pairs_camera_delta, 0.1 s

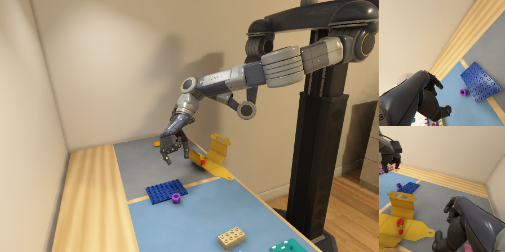R -25 0 1088, 24 96 -15, -91 17 -37, 30, tips 16 16 107, 16 78 107, 7 44 74, -10 40 66, -21 39 59. L -39 102 729, 26 97 -3, 87 -21 45, 29, tips 15 -16 125, 15 -78 126, 6 -44 74, -10 -41 66, -21 -39 60. Base. Camera 1263, -5 -94 -33

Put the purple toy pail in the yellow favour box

R: position x=+0 y=+0 z=+0 grip=-1 thumb thumb_x=+0 thumb_y=+0 thumb_z=+0 index index_x=+0 index_y=+0 index_z=+0 middle middle_x=+0 middle_y=+0 middle_z=+0 ring ring_x=+0 ring_y=+0 ring_z=-1 little little_x=-1 little_y=+0 little_z=+0 | L: position x=-9 y=+30 z=-16 rotation rx=-2.7 ry=-3.7 rz=-1.5 grip=-1 thumb thumb_x=+0 thumb_y=+0 thumb_z=+0 middle middle_x=+0 middle_y=+0 middle_z=+0 little little_x=+0 little_y=+0 little_z=+0 | base forward=+0 left=+0 turn_left=+0.0
